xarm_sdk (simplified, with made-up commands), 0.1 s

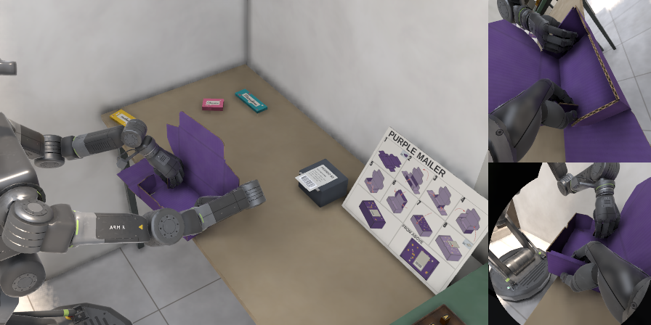R 477 -137 809, -48 0 -88, -21 97 11, 6, tips 19 37 124, 21 58 125, 4 57 124, -12 60 121, -27 59 109. L 497 82 801, 20 12 -97, -44 90 2, 0, tips 16 -38 124, 21 -52 125, 5 -51 125, -12 -51 121, -27 -52 109. Base. Camera -49 -1238 2166, 40 63 -67, 84 -54 0
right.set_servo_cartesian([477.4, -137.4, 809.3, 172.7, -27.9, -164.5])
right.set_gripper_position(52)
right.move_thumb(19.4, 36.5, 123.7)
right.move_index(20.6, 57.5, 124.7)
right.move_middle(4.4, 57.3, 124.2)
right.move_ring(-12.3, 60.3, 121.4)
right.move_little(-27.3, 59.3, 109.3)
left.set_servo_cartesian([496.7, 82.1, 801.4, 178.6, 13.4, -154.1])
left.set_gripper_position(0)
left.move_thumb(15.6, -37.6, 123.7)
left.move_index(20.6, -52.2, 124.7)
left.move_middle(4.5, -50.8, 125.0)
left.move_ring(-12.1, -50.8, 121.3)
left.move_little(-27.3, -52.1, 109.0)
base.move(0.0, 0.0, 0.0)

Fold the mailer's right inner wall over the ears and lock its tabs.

right.set_servo_cartesian([470.7, -139.4, 799.0, 173.1, -30.8, -166.0])
right.set_gripper_position(0)
right.move_thumb(15.5, 42.6, 121.7)
right.move_index(20.4, 55.0, 123.9)
right.move_middle(4.4, 57.2, 124.3)
right.move_ring(-12.3, 61.1, 121.4)
right.move_little(-27.3, 59.7, 109.3)
left.set_servo_cartesian([498.1, 81.8, 801.5, 178.5, 13.3, -154.2])
left.move_thumb(15.6, -44.9, 121.3)
left.move_index(20.4, -48.6, 123.3)
left.move_middle(4.6, -48.7, 124.2)
left.move_ring(-12.1, -50.7, 121.3)
left.move_little(-27.3, -52.6, 109.1)
base.move(0.2, 0.1, 0.0)
